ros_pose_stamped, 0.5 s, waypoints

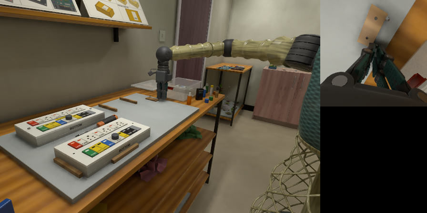R 547 -627 825, -1 0 -100, -61 -80 1, 7. Base. Camera 841 388 1138, -26 -91 -34, -97 25 5
pose: {position: {x: 0.5473, y: -0.6275, z: 0.8251}, orientation: {x: 0.948, y: -0.319, z: -0.003, w: 0.003}}
gripper: {position: 0.0068}
base: {forward: 0.0000, left: 0.0000, turn_left: 0.000}

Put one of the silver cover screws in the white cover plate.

pose: {position: {x: 0.5489, y: -0.6258, z: 0.8587}, orientation: {x: 0.946, y: -0.324, z: -0.003, w: 0.002}}
gripper: {position: 0.0000}
